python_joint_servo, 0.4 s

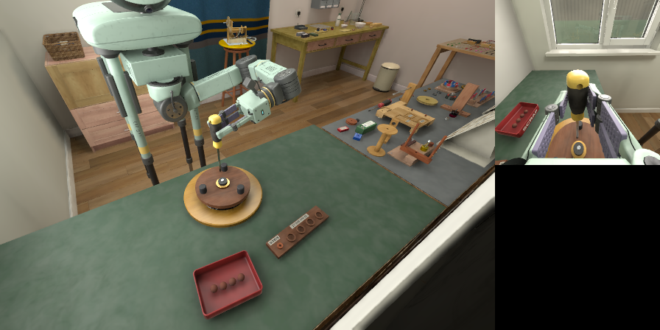R joints -88 103 75 106 5 75 75, 607 19 278, -2 -95 -32, -100 3 -1, 32. Torso joints 595. Base. Camera 1083 -218 619, -61 43 -67, 56 83 2
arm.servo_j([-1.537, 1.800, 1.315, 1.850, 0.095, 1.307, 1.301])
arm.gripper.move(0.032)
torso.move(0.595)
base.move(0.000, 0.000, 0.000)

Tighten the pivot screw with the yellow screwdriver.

arm.servo_j([-1.838, 1.863, 1.248, 2.161, 0.096, 0.865, 1.162])
arm.gripper.move(0.000)
